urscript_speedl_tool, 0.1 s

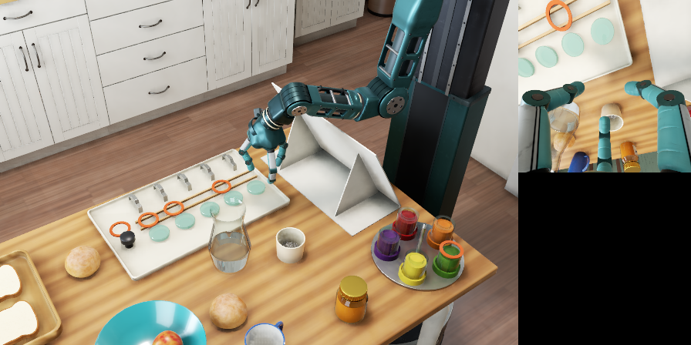R 21 989 1175, 0 100 -1, 96 -1 -27, 65, tips 0 -41 152, 35 20 152, -36 21 152. Base. Camera 1155, 0 65 76, 100 0 0

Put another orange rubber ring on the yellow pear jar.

speedl(in_tool([0.075, -0.211, 0.004, 0.02, 0.06, 0.41]), a=5)
rq_move(143)
set_thumb([0.000, 0.000, 0.000])
set_index([0.000, 0.000, 0.000])
set_middle([0.000, 0.000, 0.000])
set_base([0.000, 0.000, 0.00])
